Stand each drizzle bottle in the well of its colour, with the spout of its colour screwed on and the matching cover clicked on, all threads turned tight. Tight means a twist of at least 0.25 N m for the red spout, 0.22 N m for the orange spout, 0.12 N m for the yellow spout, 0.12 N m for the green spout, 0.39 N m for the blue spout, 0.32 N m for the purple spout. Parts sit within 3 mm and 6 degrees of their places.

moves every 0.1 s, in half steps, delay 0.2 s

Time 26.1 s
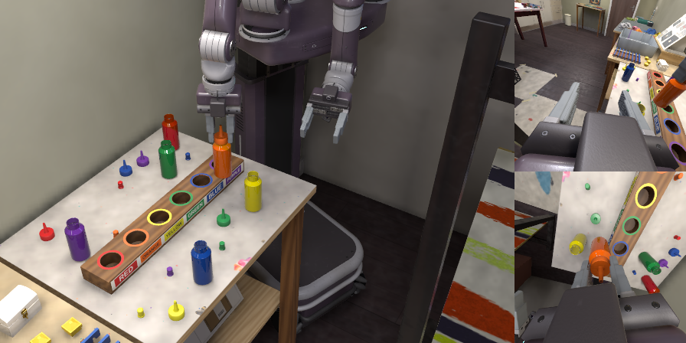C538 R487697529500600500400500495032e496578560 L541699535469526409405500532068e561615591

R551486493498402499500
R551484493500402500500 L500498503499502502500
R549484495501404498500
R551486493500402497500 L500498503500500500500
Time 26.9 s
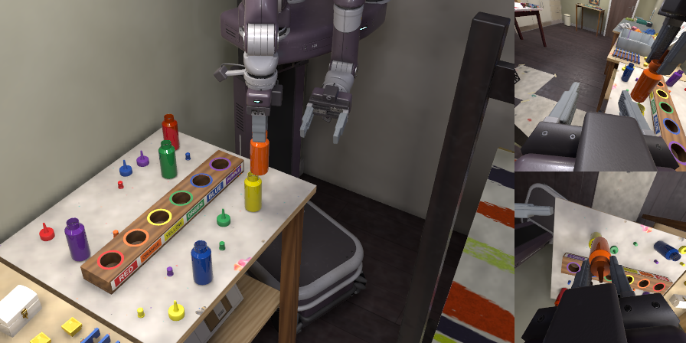C538 R511690525500600501509501400032e511574562 L541699535468526409406500533068e561615591

R551486493500402497500
R551486493500404497500
R552484494501400498500
R560482501501402498500
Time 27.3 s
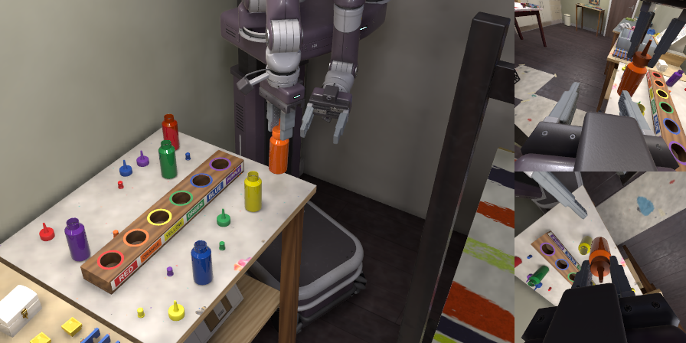C538 R522688523500600501575501434032e517574562 L541699535468526409406500533068e561615591

R569482509501408498500
R561486531500432497500
R544492553500460497500
R528494560501476498500
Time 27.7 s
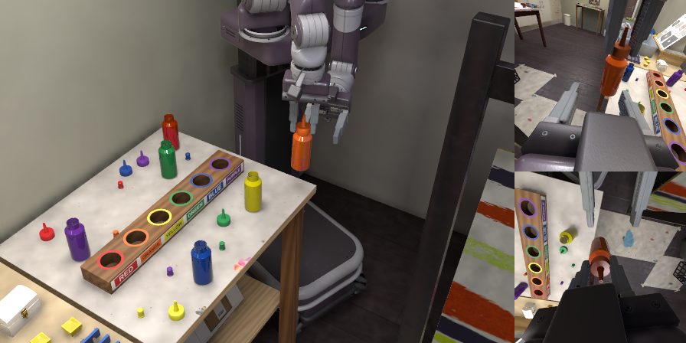C538 R534685523499600501600501492032e522573564 L541699535468526409406500533068e561615591

R520496559501484498500
R514500546500490500500
R508500528500494500500
R504498514
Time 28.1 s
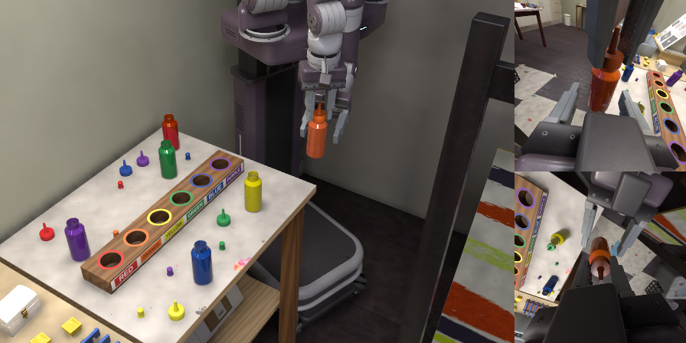C538 R541683534500600501599500516032e524570571 L541699535468526409406500533068e561615591

hold
hold
hold
hold
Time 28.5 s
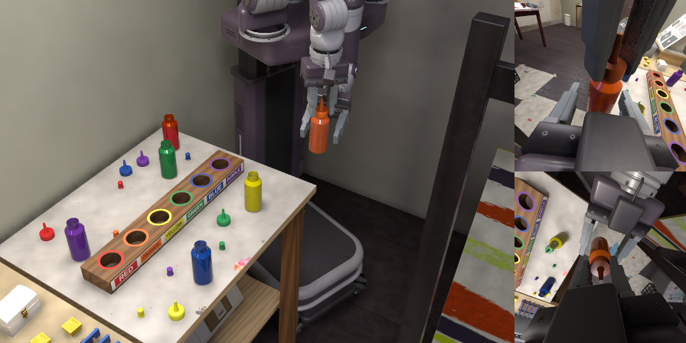C538 R542684538500600501598500519032e525569573 L541699535468526409406500533068e561615591

hold
R500498506
hold
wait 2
R504500501
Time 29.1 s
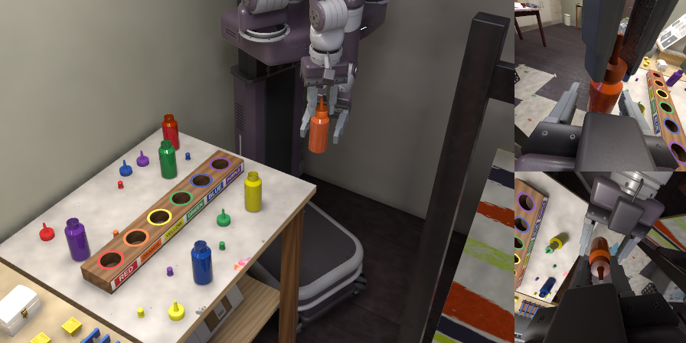C538 R542684538500600501598500519032e525569573 L541699535468526409406500533068e561615591

R507500501
hold
hold
L500498503500500500468
hold
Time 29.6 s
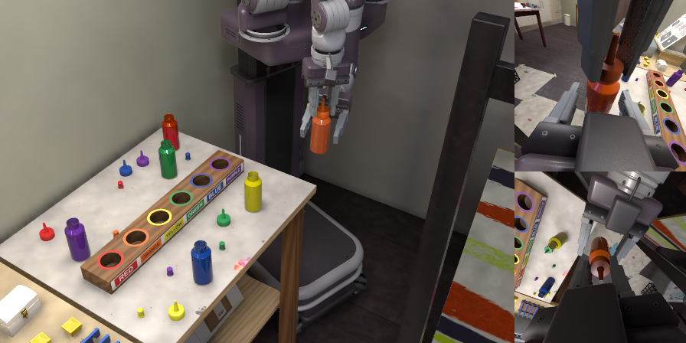C538 R543684538500600501598500519032e525570573 L541699535468526409406500533068e561615591

hold
hold
R500498503500508500500
R500498503500546500500 L500498503500500500492
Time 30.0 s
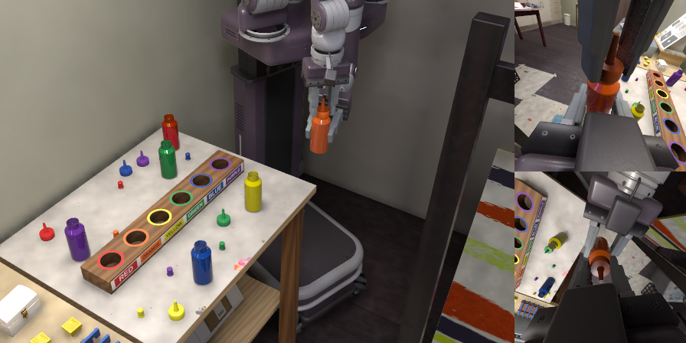C538 R543684538500600501598500519032e525570573 L541699535468526409406500533042e561615591

R503498503500586500500
R503498503499602502500
R503498503499606502500
R502498501500606500500
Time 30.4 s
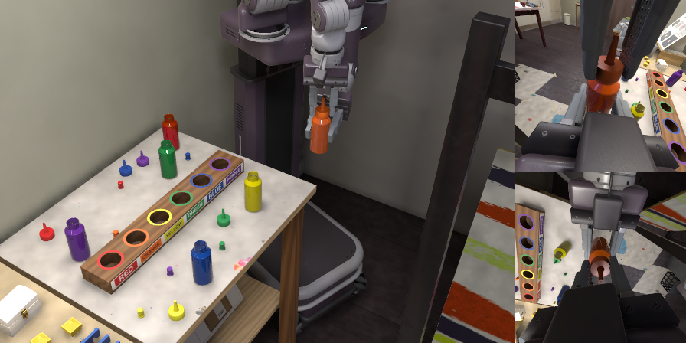C538 R543684538500600501599500485032e525570573 L541699535468526409406500533042e561615591

R502498501500602500500
R502498501500578500500
R502498501500550500500
R502498501500538500500e504498493
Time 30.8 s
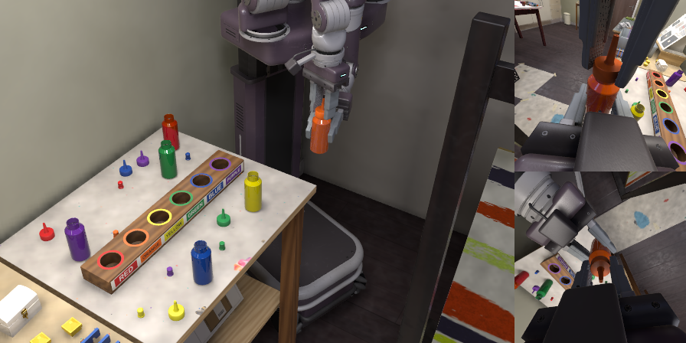C538 R544684538500600501558501418032e525570573 L541699535468526409406499533042e561615591

R502498501500536500500
R502498501500534500500
R502498501500540500500
R502498501500566500500
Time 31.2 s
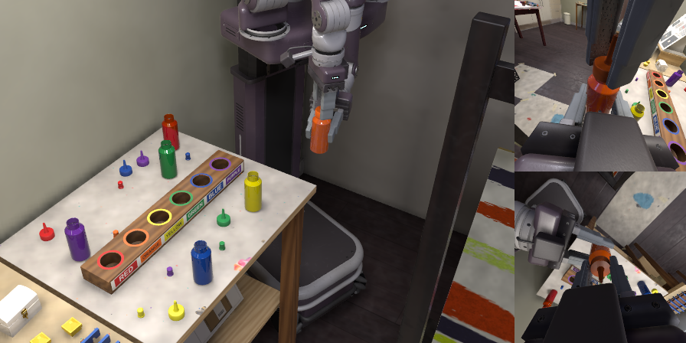C538 R544684537500600501527501404032e526569572 L541699535468526409406499533042e561615590

R502498501500592500500
R500498500499604502500
R500498500499606502500
R500498500500606500500
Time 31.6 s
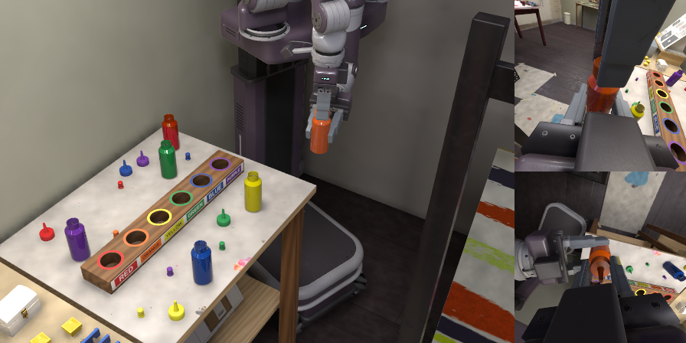C538 R544684537500600501477501403032e526570572 L541699535468527409406499533042e561615591

R500498500498602499500
R500498500497576500500
R500498503499550502500
R502498501498536499500
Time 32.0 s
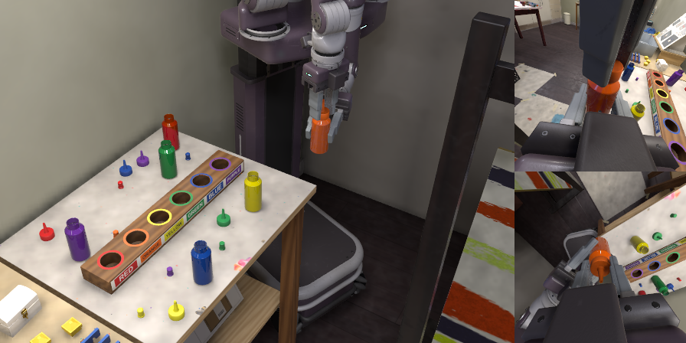C538 R543684537500600501414501448032e526570571 L541699534468527409406500533042e561615591

R502498501498536499500
R500498500498536499500
R499498502498540499500
R500498503497564500500
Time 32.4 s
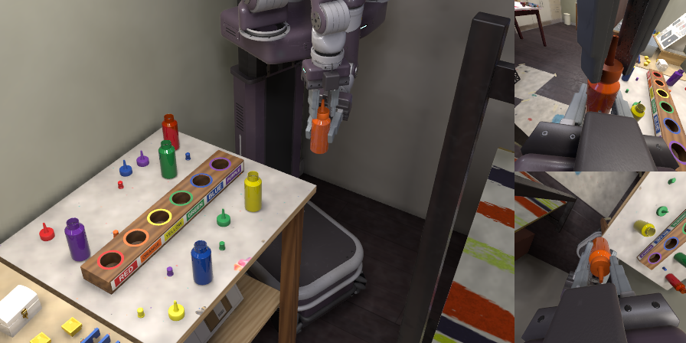C538 R543684537500600501401500483032e526570571 L541699534468526409406500533042e561615591

R500498503499592502500
R500498503499604502500
R499498502497602500500
R500498503497576500500
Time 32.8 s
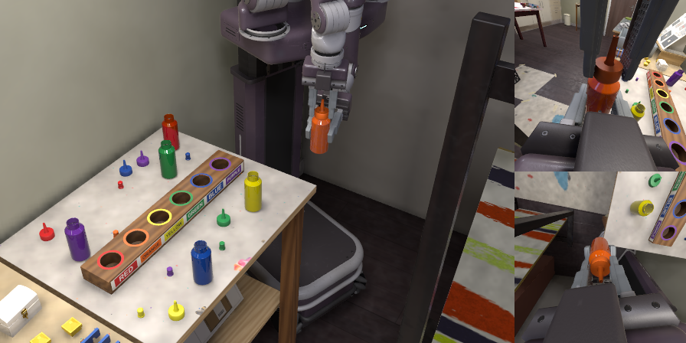C538 R543685537499600502404499529032e526570571 L541699535468526409406500533042e561615591

R500498503497550500500
R500498503497538500500
R500498503498536499500
R500498503498536499500
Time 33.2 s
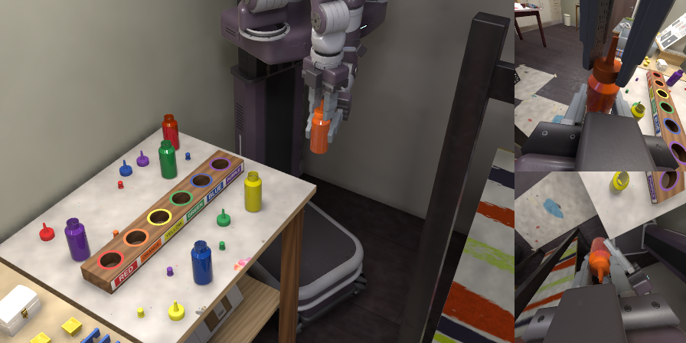C538 R543685537499600502439498580032e526570571 L541699535468526409406501533042e561615591

R500498503497540500500
R499498504497566500500
R499498504497592500500
R500498503497604500500
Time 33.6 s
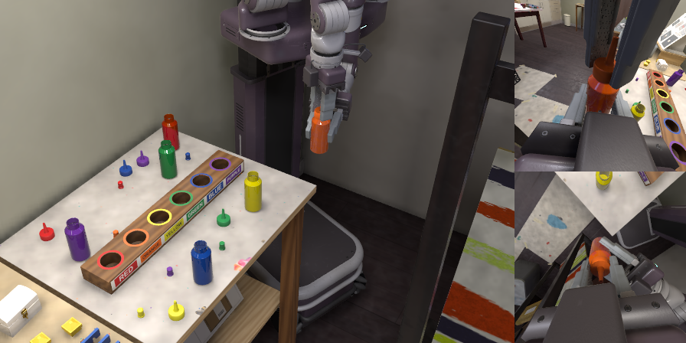C538 R543685537500600502462498592032e526570571 L541699535468526409406501533042e561615591

R502498504497608500500
R502498504496606502500
R502498504496598502500
R500498503497562500500
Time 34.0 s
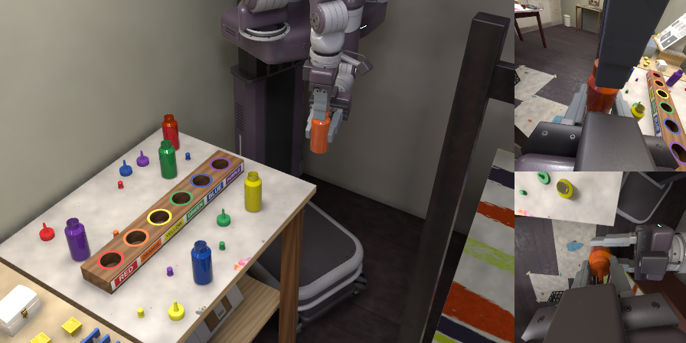C538 R543685538500600502536498593032e525570572 L541699535468525409406501533042e561615590

R500498503
R500498503499504502500
hold
hold
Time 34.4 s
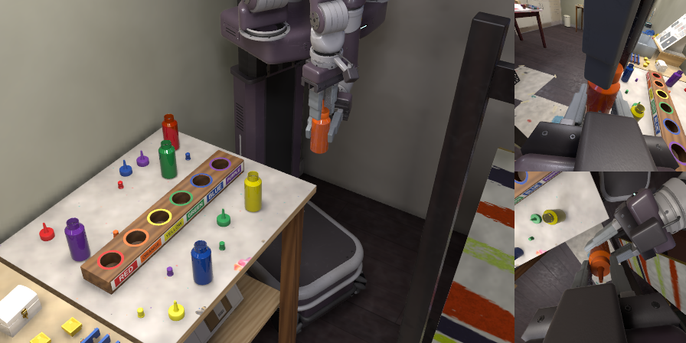C538 R543685538500600501575499567032e525570572 L541699535468525409406500533042e561615590

R500498503499500502512
hold
hold
hold
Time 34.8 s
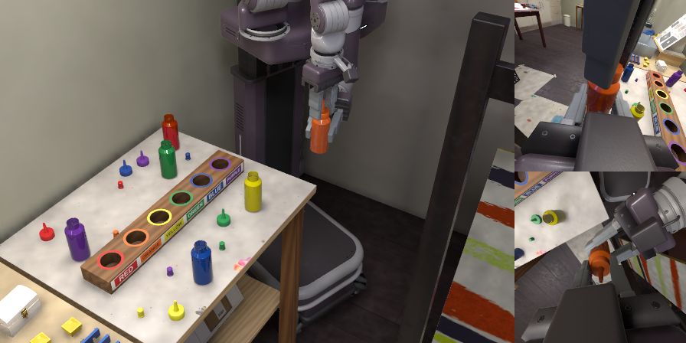C538 R543685538500600501575499566041e526570572 L541699535468525409406500533042e561615590

R500498503500492500500
R500498503500458500500
R499498502500424500500
R499498502501408498500
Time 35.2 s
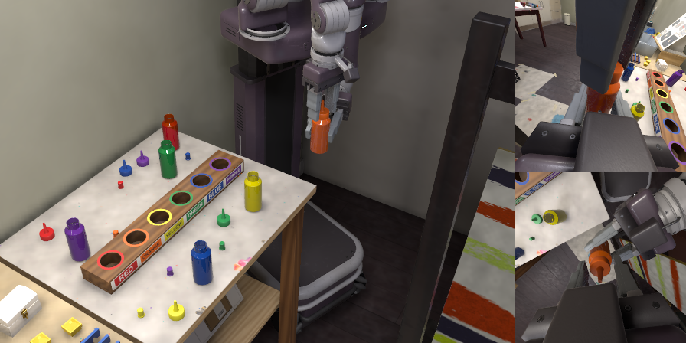C538 R543685538500600501573499568044e526570572 L541699535468526409406500533042e561615591

R500498503501406498500
R500498503498406499500
R500498500498406499500
R502498501500406500500
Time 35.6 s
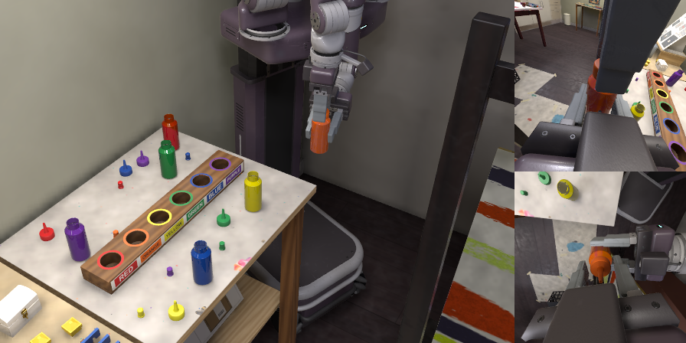C538 R543685538500600501508499600044e525570572 L541699535468526409406500533042e561615591

R502498501501404498500
R502498501501404498500
R500498503500408500500
R500498503500406500500
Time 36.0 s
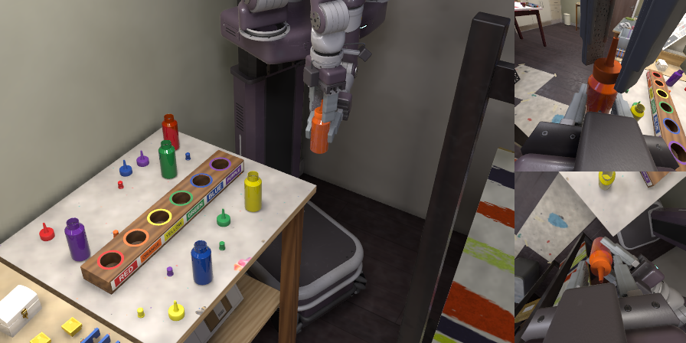C538 R543685537500600501447499585044e525570572 L541699535468526409406500533042e561615591

R502498501500404500500
R503498503500406500500
R503498503500406500500
R503498503500406500500
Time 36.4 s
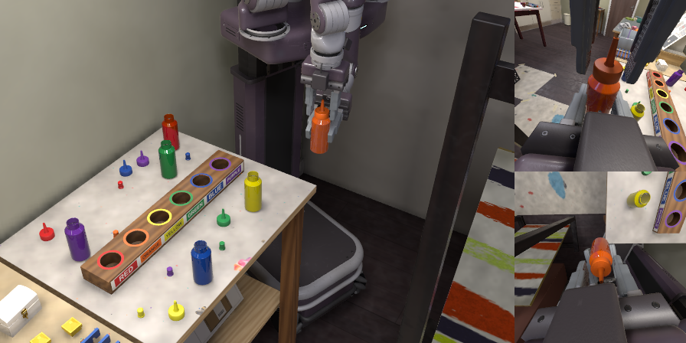C538 R543685537500600501404500529044e526570571 L541699535468526409406500533042e561615591

R502498504500410500500
R500498503500446500500
R500498503500482500500
hold
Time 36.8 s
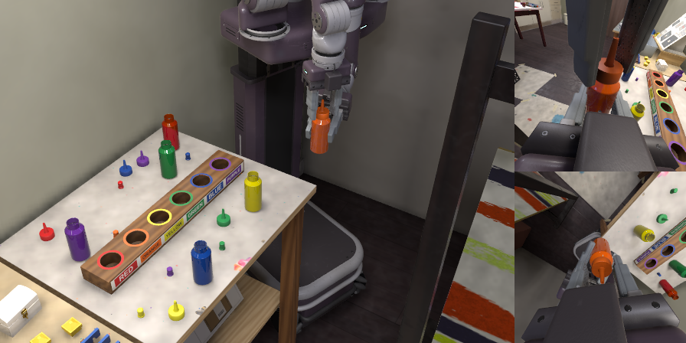C538 R544685537500600501409500459044e526570572 L541699535468526409406500533042e561615591

R500498503500500500460
R500498503500500500460
R500498503500500500467
hold
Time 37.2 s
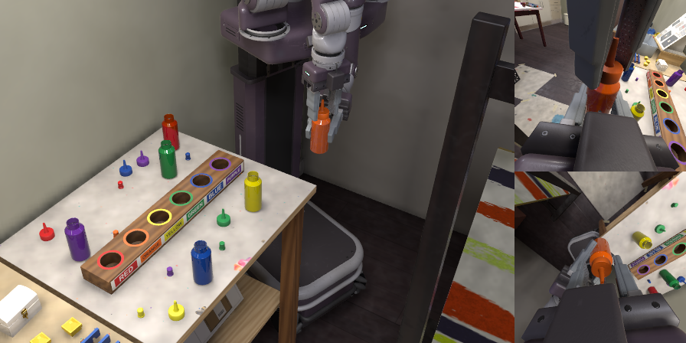C538 R544685537500600501412500452033e526570571 L541699535468526409406500533042e561615591

R500498503500506500500
R500498503500532500500
R500498503500560500500
R500498503500570500500
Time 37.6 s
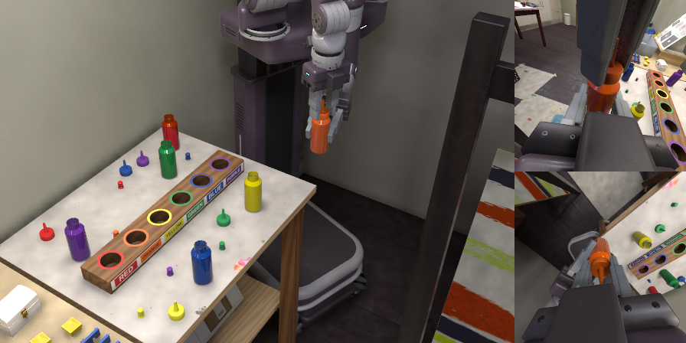C538 R543685537500600501412500453032e526570571 L541699535468526409406500533042e561615591

R500498503500572500500
R500498503500572500500
R499498504499570502500
R500498506497570500500
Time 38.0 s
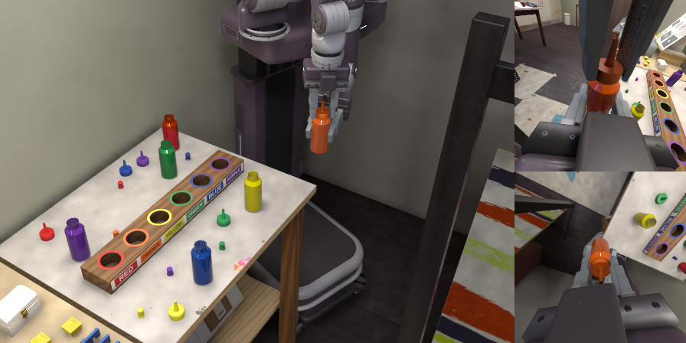C538 R543685537500600501400500501032e526570571 L541699535468526409406500533042e561615591

R502498504498570499500
R502498504500572500500
R500498503500572500500
R502500504498570499500
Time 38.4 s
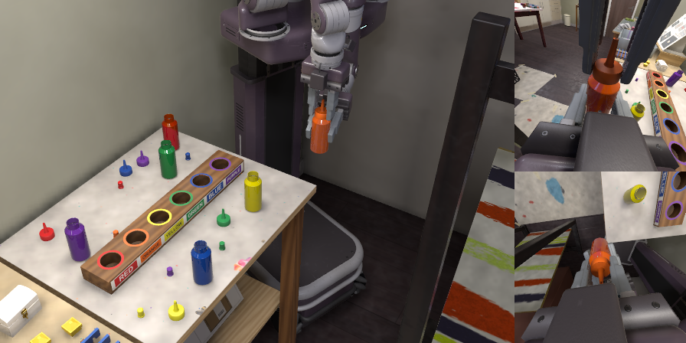C538 R543685537500600501415499553032e526570571 L541699535468526409406500533042e561615590

R502498504498572499500
R502498504498572499500
R502498504500570500500
R502498504499570502500
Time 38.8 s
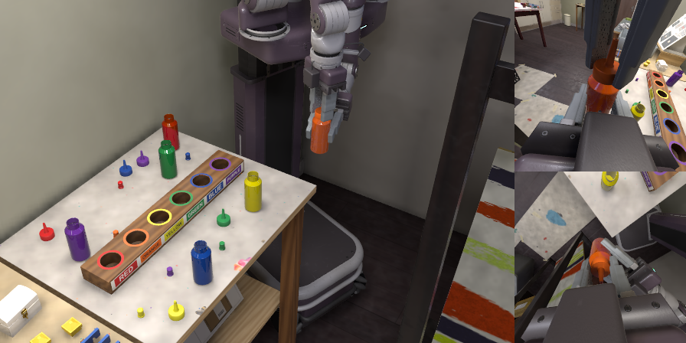C538 R543685537500600501456499590032e526570571 L541699535468526409406500533042e561615590

R500498503500492500500 L500498503500500500500
hold
hold
L500498503500502500504
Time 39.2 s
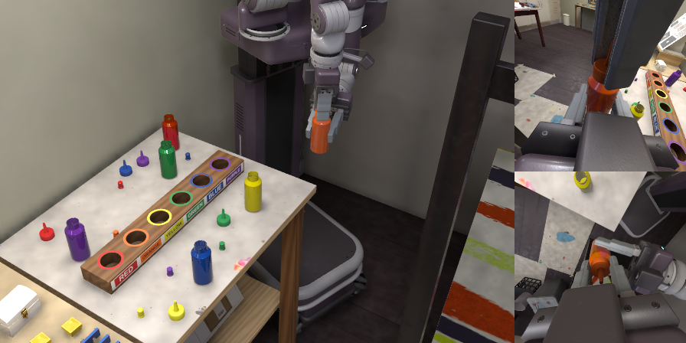C538 R543685538500600501484498599032e526570571 L542699535468526409406500533042e561615590

hold
hold
R500498503500506500500
R500498503500516500500
R500498503499516502500
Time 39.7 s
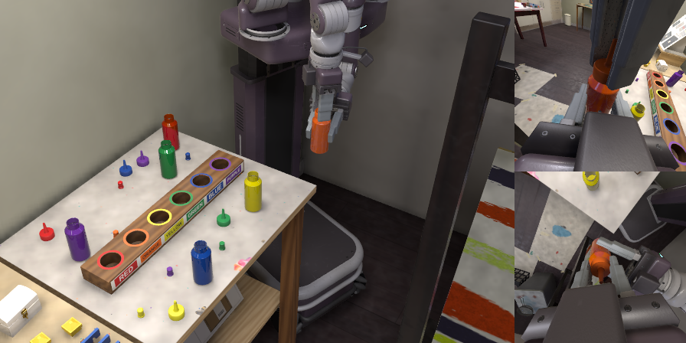C538 R543685538500600502479498598032e525570571 L541699535468526409405500533041e561615590

hold
hold
L500498503500498500527
hold
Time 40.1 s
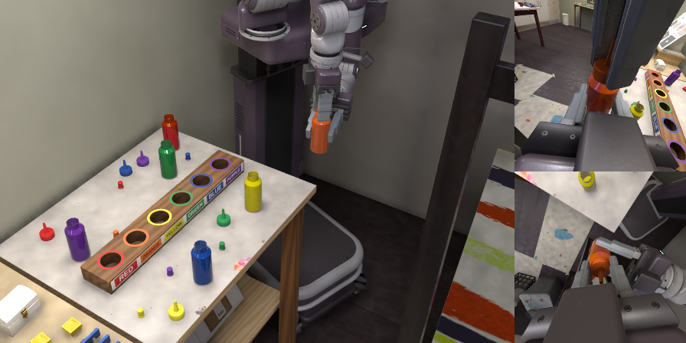C538 R543685538499600502485498599032e526570571 L541699535467526409406499534041e562615590

hold
hold
hold
R498498496500502500500
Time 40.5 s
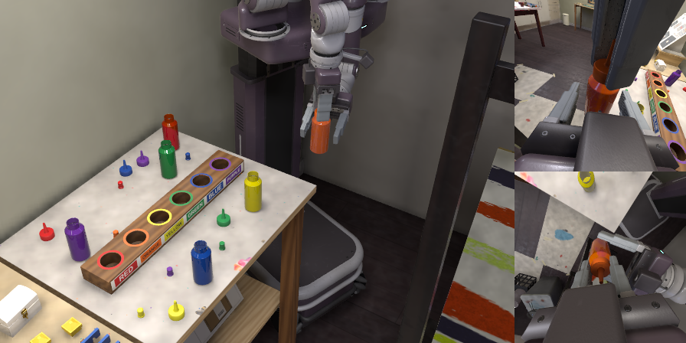C538 R543685538499600501486499599032e526570571 L541699535467526409406499534068e561615590

R495498485500506500500
R487498466498510499500
R480498452498514499500
R470500443500518500500
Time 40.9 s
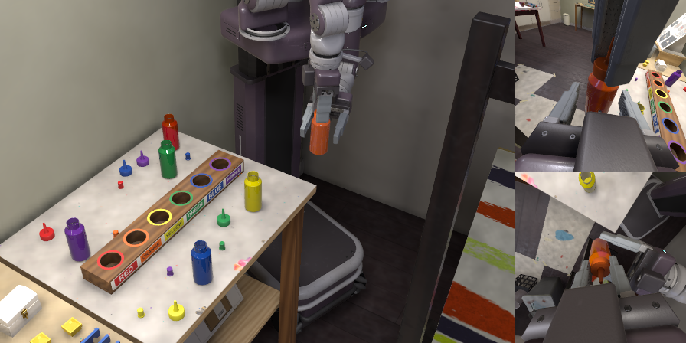C538 R542685536499600502488498599032e525571570 L541699535468526409406499533068e561615590

R458504438499520502500
R433512446499526502500
R409520459499534502500
R392524469497536500500
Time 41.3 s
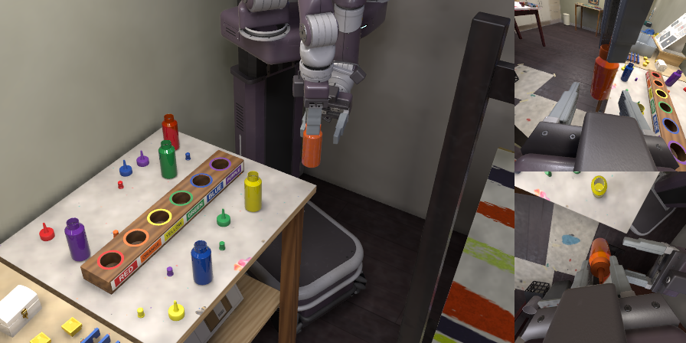C538 R536686523500600502501498600032e522574563 L541699535468526409406499533068e561615590

R387526475497534500500
R388528478499534502500
R390528478500534503500
R392528476499532502500 L502496501
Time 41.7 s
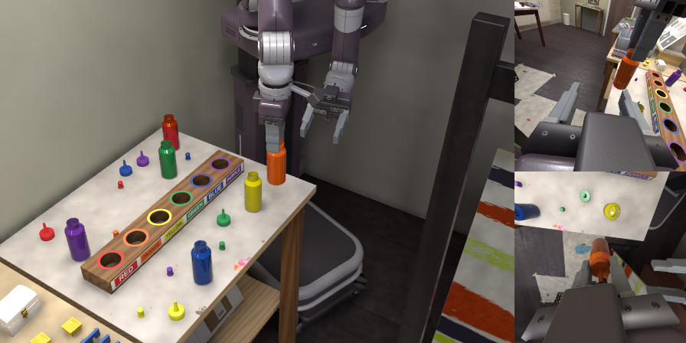C538 R513691514502600501527498596032e511578555 L541699535468526409406499533068e561615590

R389528476497530503500 L500492503
R389528476497528503500
R389528476499526502500
R389528476499524502500
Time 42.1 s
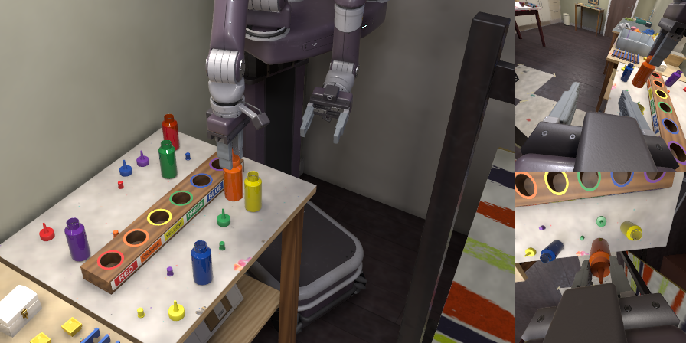C538 R486699507502600501552498586032e493588547 L541698535468526409406499533068e561614591

R389528476499522502500
R390528478497520503500
R389528476497520503500
R394526476499518502500
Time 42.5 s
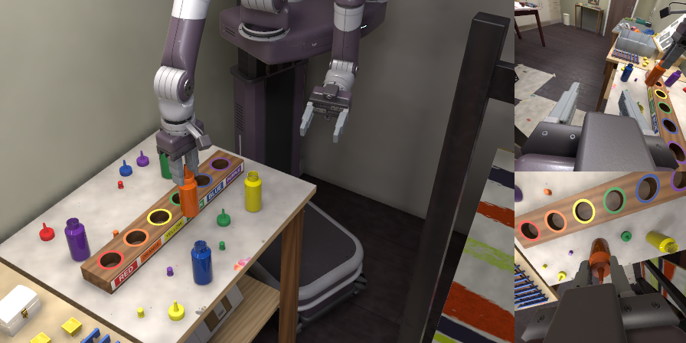C538 R465705501503600500564498576032e482596544 L541698535468526409406499533068e561614591

R406524481499516502500
R432516487497510503500
R464506493497506503500
R486500498
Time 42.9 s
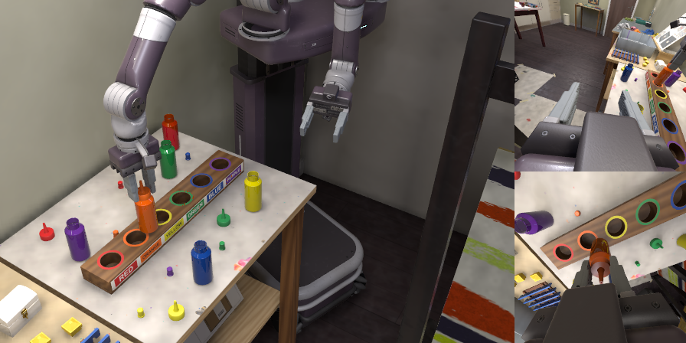C538 R442711496503600500574498567032e469610542 L541698535468526409406499533068e561614591

L503498503
R500498503
hold
hold
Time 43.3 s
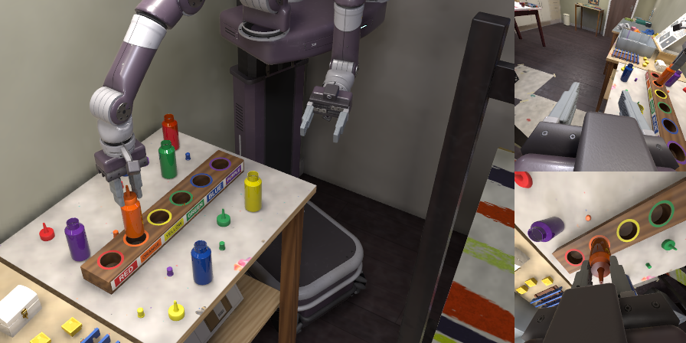C538 R437712494502600499576500565032e467613542 L541698535468526409406499533068e562614591

hold
hold
R503500500502500501500
R504506495
R505508494502500501500
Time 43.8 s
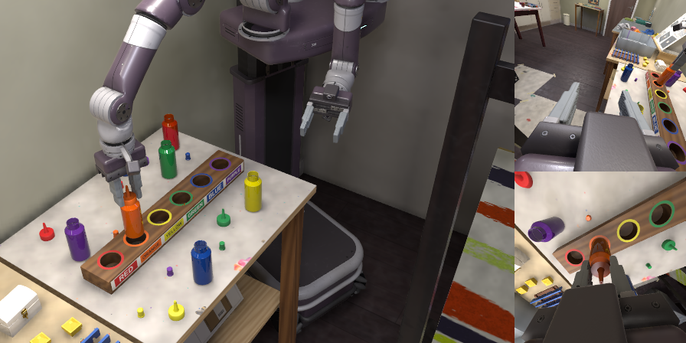C538 R437712494501600499576500565032e467614542 L541698535468526409406499533068e561614591

R504510495502500501500
R501510498
R500512503
R502508504
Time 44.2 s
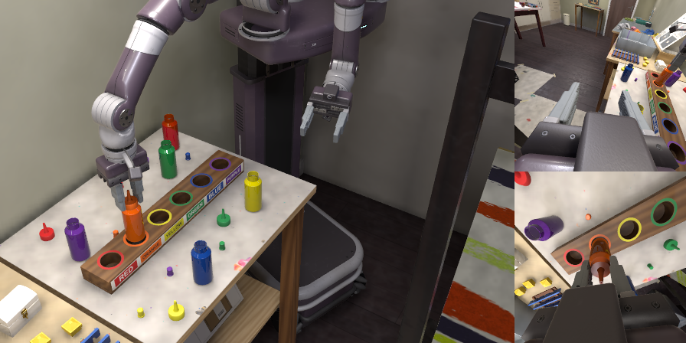C538 R437714493501600501576499565032e468616540 L541698535468526409406499533068e561614591

hold
hold
R500496503
hold
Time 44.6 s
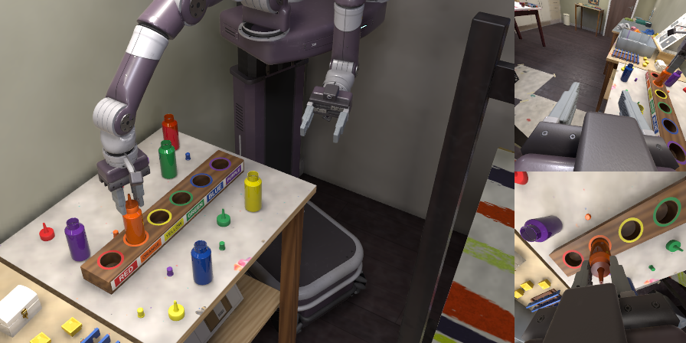C538 R437717493500600500576499565032e468618540 L541698535468526409406499533068e562614591

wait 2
R500508503
R500518503
R500522503
R500522503500500500500
